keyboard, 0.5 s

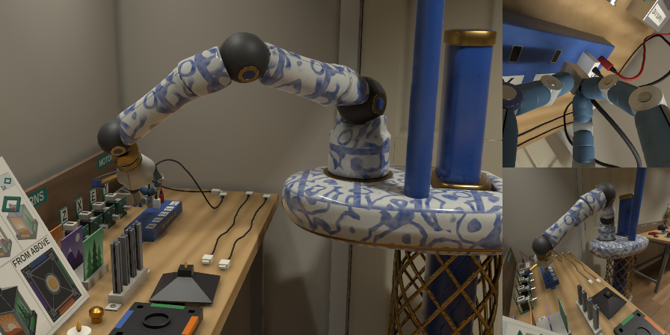R -253 420 1415, 12 68 72, 13 -73 67, 8, tips 0 -21 147, 7 0 144, -8 1 144. Base. Camera 510, 0 25 97, 100 0 0

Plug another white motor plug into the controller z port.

> d1 f4 w2 x4
